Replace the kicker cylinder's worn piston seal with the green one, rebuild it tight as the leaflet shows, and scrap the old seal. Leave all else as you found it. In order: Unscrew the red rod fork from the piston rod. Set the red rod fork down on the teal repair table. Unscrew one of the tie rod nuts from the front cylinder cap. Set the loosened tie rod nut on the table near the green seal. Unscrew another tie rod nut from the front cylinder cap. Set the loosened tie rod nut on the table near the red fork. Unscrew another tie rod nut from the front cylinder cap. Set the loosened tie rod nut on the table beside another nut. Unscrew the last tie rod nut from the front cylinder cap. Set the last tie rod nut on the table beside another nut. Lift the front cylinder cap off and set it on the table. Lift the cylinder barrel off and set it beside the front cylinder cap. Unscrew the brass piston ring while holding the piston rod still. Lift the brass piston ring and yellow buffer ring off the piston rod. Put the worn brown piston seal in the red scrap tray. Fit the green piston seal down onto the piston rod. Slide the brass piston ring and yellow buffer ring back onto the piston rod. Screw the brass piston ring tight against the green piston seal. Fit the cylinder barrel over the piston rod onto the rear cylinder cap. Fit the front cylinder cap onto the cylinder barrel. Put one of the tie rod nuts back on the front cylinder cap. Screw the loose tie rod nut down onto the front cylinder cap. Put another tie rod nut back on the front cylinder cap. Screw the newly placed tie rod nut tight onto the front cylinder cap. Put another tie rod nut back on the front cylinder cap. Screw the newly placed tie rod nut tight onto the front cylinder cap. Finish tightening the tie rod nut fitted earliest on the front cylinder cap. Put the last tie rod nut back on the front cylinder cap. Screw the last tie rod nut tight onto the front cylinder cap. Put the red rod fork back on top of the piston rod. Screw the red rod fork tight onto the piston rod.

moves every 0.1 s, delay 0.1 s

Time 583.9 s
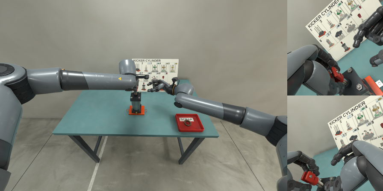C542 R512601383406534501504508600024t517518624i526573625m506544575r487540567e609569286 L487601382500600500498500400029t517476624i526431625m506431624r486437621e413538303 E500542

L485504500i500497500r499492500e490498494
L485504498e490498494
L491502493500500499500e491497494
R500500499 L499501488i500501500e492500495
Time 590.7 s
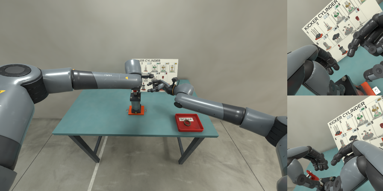C542 R511602382406534501504508600024t517518624i526573625m506544575r487540567e609570286 L491603386501600500499500400035t517479623i526428624m506428624r485428621e418540305 E500542

L479499500e487495493
L478500502t497497500
L479500501
L487501487t498496499
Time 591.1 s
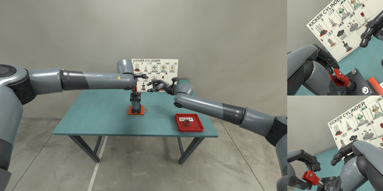C541 R511601383406534501504508600024t517518624i526573625m506544575r487540567e608570287 L483603386500600501499501400037t517481624i526427624m506427624r485427621e412539302 E500542

L498500473t500499500
R501499498 L503499478
L502499491
L501500499
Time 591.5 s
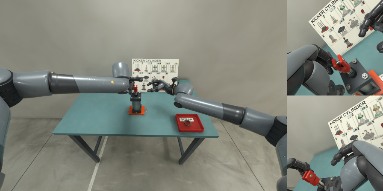C541 R511601383406534501504508600024t517518624i526573625m506544575r487540567e609570287 L481603379500600501499501400035t516479624i526427625m506427624r485427621e408538300 E500542

hold
Li500501500
hold
L502499499
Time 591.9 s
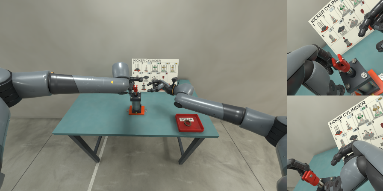C542 R511602382406534501504508600024t517518624i526573625m506544575r487540567e609570286 L481603378500600500499500400035t516479624i526427625m506427624r485427621e408538299 E500542

hold
Li500501500
R501500500
Li500501500
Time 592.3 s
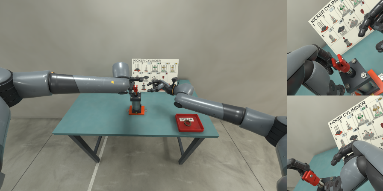C542 R511602382406534501504508600024t517518624i526573625m506544575r487540567e609570286 L481603378500600500499500400035t516479624i526427625m506427624r485427621e408538299 E500542

hold
L508500499
L520500498
L530499497
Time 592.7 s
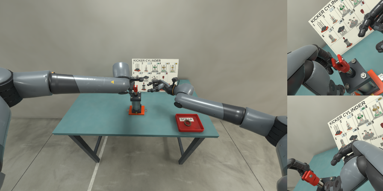C542 R512602382406534501504508600024t517518624i526573625m506544575r487540567e609570286 L483603378500600500500500400037t516479624i526425625m506427624r485427621e410539301 E500542

L535499496i499506500e522499512
L533499497i499509499m500501500e523497511
L531500497i500504499m500506499e522500510
L518500507i500499500m500505500
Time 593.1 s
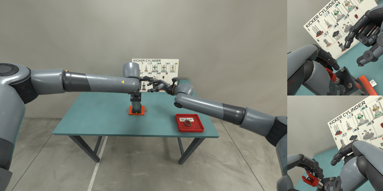C542 R512602382406534501504508600024t517518624i526573625m506544575r487540567e609570286 L495603378500600500499500400035t516479624i526429625m506425625r485422622e419538305 E500542

L495499523m500501500r501507499
L479499525r500505499
L475500511r500501500
R498500500 L476500501
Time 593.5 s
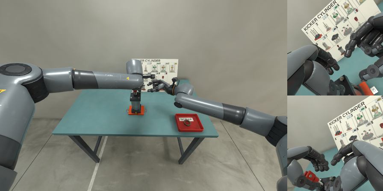C542 R512602382406534501504508600024t517518624i526573625m506544575r487540567e609570286 L493603386500600500499500400035t516479624i526428625m506427624r485428621e419540306 E500542

L479500499
L479500501r500499500
L478500503
L482500495t498496499e487495492
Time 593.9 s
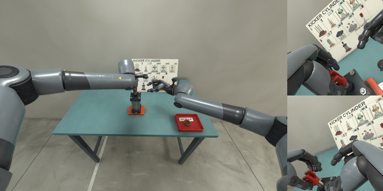C541 R511601383406534501504508600024t517518624i526573625m506544575r487540567e608570287 L485603386501600500499500400038t518482624i526428625m506427624r485427621e413540303 E500542

R500500500 L492500479e485493490
L507500473t500499500
L521499483
L529500495t501501500
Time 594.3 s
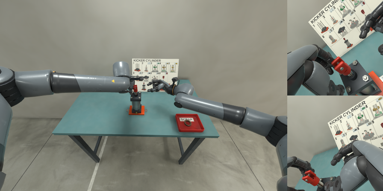C542 R512601382406534501504508600024t517518624i526573625m506544575r487540567e609570286 L483603379500600501499501400036t516479623i526424625m506427624r485427621e410538301 E500542

L535500498
R503500500 L536500497i499509499
L535498497i499506499m500505499e524500511
L522498506i500501500m500506499e519499508
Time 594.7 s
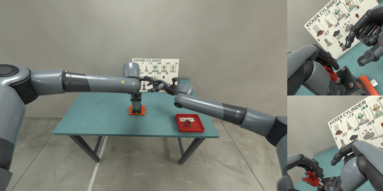C542 R512602382406534501504508600024t517518624i526573625m506544575r487540567e609569285 L495604378500600500500500400036t517479623i526428625m506425625r485422622e420539305 E500542

L496499522i500499500m500502500r501507499
R498500500 L478499525m500500501r500504500
L474500512i500499500m500499500r500501500
R497500500 L476500501
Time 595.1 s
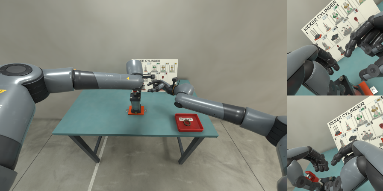C542 R511602383406534501504508600024t517518624i526573625m506544575r487540567e608570286 L493603386500600500499500400035t517479623i526428625m506428625r485428621e419540306 E500542

L479500498r500499500
L477500501t495500500
L473501503
R496500501 L475501499500499501500t489500500e487495492
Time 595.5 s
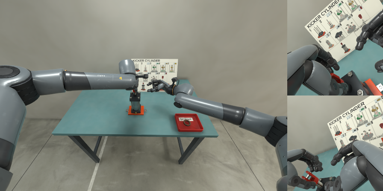C541 R511602383406533501504508600024t517518624i526573625m506544575r487540567e607570286 L486603385501600500498500400036t527480624i526428625m506427624r485427621e412540303 E500542

R494500501 L481501492t485498500
R494500500 L502499488500494499500t494497499
R501500499 L520499491500483500500t501499500
R507500499 L527499497500475501500
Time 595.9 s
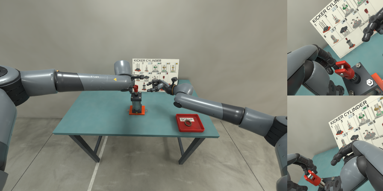C542 R511601383406534501504508600024t517518624i526573625m506544575r487540567e610570286 L484603382501600501507501400035t514479623i526428625m506427624r485427621e416539303 E500542

R508500500 L519500500500472501500e534500515
L507500501500477500500t501500500
hold
R496499499 L497500499500497500500
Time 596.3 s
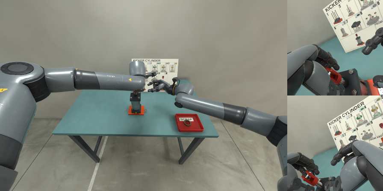C542 R512602382406534501504508600024t517518624i526573625m506544575r487540567e608569286 L489603382500600500541500409035t516479624i526428625m506427624r485427621e423539307 E500542

R497499500 L497500499
hold
L501500500
hold
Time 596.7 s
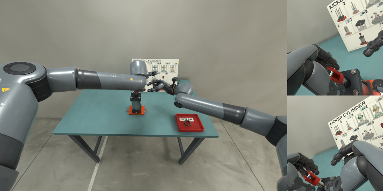C542 R511601383406534501504508600024t517518624i526573625m506544575r487540567e609569286 L488603382500600500541500409035t517479624i526428625m506427624r485427621e423539308 E500542

R499500499
L499500500
hold
hold
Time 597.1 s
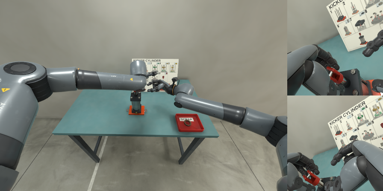C542 R511601382406534501504508600024t517518624i526573625m506544575r487540567e609570286 L488603382500600500541500409035t517479624i526428625m506427624r485427621e424539308 E500542

R493505500t500503500i500498500
R484509501t500504500i500497500
R473515501t500513498i499489498m500500498r500500498 L499500500
R467517501t500501500i500499500m500500499r500500499
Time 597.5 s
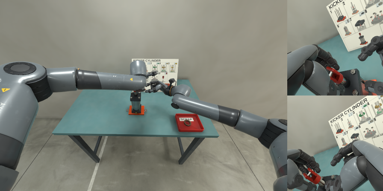C542 R505605383406534501504508600017t517523623i526569625m506544575r487540567e604577287 L488603382500600500541500409035t517479624i526428625m506427624r485427621e423539308 E500542

R467518501t500510498i499491498m500500498r500500499
R471516501t500496501i501504501m500500501r500500501 L500500500
R478512500i500503501
R484508500
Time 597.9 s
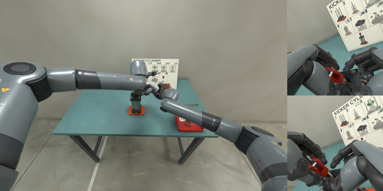C542 R493612383406534501504508600015t517525623i525568625m506544575r487540566e594589289 L488603382500600500541500409035t517479624i526428625m506427624r485427621e424539307 E500542

R491504500
hold
hold
hold
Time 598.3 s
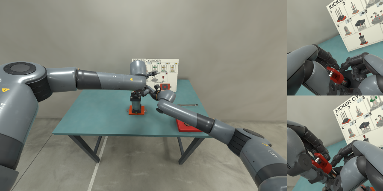C542 R490613383406534501505508600018t517523624i526570625m506544575r487540567e592591289 L488603382500600500541500409035t517479624i526428625m506427624r485427621e424539307 E500542

Rt500504500i500497500 Lt500497500i500503500m500503500r500503500
Rt500506500i500494500 Lt500495500i500505500m500505500r500505500
Rt500506500 Li500505500
Rt500505500i500494500 Lt500496500i500505500m500505500r500505500
Rt500505500i500494500 Lt500496500i500505500m500505500r500505500
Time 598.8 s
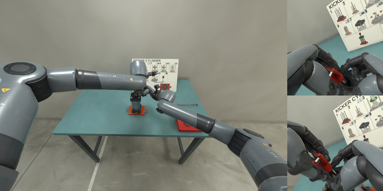C542 R490613383406534501504508600009t517529624i525564625m506544575r487540567e592591289 L488603382500600500541500409025t517474624i525433625m506432625r486433621e424539308 E500542

Rt500499500i500494500 Lt500496500i499505500m500505500r500505500
Ri499494500 Lt500499500i500501500m500501500r500505500
Ri499494500 Lt501486496i499508497m500503498
Rt500513497i499489496m500500499r500500499 Lt503472489i499515494m500507496
